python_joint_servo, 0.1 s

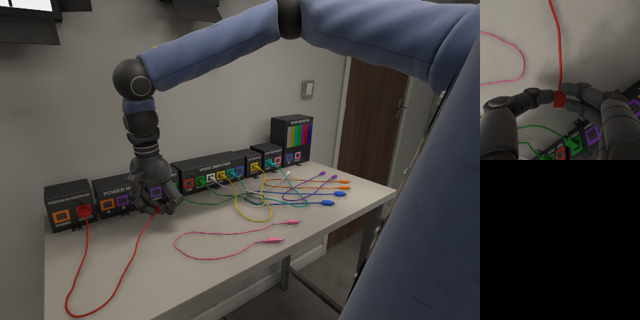R joints 108 10 -115 100 -70 10 142, 735 62 48, 7 -8 -99, 80 60 1, 11, tips 0 -19 159, 15 10 160, -15 18 160. Torso joints 658. Base. Camera 82 250 423, 77 -55 -33, -58 -81 0
arm.servo_j([1.892, 0.167, -2.004, 1.745, -1.228, 0.175, 2.473])
arm.gripper.move(0.011)
arm.move_thumb(0.000, -0.019, 0.159)
arm.move_index(0.015, 0.010, 0.160)
arm.move_middle(-0.015, 0.018, 0.160)
torso.move(0.658)
base.move(0.000, 0.000, 0.000)

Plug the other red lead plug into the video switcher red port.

arm.servo_j([1.903, 0.184, -2.004, 1.755, -1.228, 0.181, 2.438])
arm.gripper.move(0.000)
arm.move_thumb(0.000, -0.009, 0.153)
arm.move_index(0.015, 0.001, 0.156)
arm.move_middle(-0.015, 0.009, 0.156)
